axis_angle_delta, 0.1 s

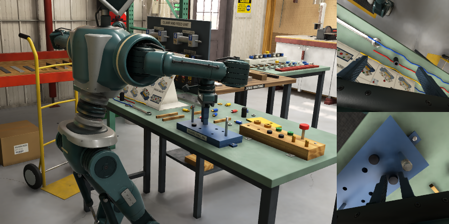R 374 -197 44, 0 0 -100, 50 87 0, 26. L 280 362 174, -1 0 -100, -32 95 0, 110. Base. Camera -628 -1303 506, 57 77 -28, 81 -59 3

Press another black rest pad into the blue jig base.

right position: 0.1 0.0 0.9
left position: 0.0 0.0 0.0
base: 0.0 0.0 0.0
